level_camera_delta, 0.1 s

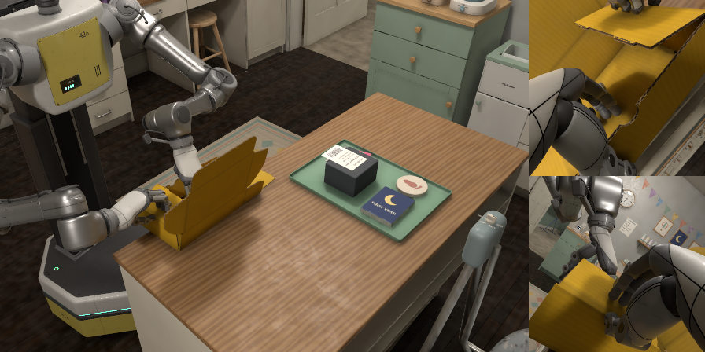R -292 896 989, 40 80 45, 53 -60 60, 19, tips 17 39 130, 24 74 134, 6 75 133, -11 78 131. L -229 959 1135, -6 99 10, -48 -11 87, 65, tips 12 -11 134, 23 -90 135, 6 -96 134, -11 -89 131. Base. Camera 1822, -1 62 79, 100 1 0

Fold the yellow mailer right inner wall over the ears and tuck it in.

R501509495499500502481t499512497i499488498m500495500r500496500 L498516504506501503499t500499500i502498501m500502501r500500500 B500500500
